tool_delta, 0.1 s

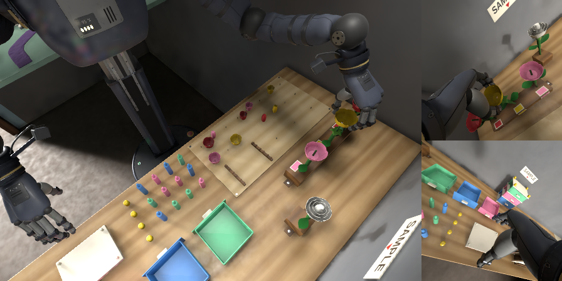R -418 528 138, 0 100 0, 54 0 -84, 96, tips 15 -12 123, 21 106 124, 4 106 125, -13 107 122, -28 104 102. L 317 526 367, 0 100 1, -54 -1 84, 45, tips 15 -16 124, 24 -76 125, 6 -76 125, -10 -42 56, -22 -41 51. Base. Camera 742, -8 85 52, 100 10 0

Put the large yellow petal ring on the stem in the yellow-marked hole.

R500500500 L500500510500500500485t501489498i500506499m500506498r500500500l501500501 B500500500
